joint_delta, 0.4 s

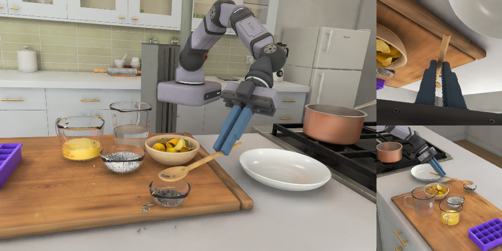R joints 40 51 71 -54 50 96, 426 -525 88, -15 -68 -71, 98 -21 0, 10. Torso joints 847. Camera 629 -1089 303, -44 85 -27, 88 48 6

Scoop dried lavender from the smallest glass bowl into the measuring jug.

R500503494503503496490
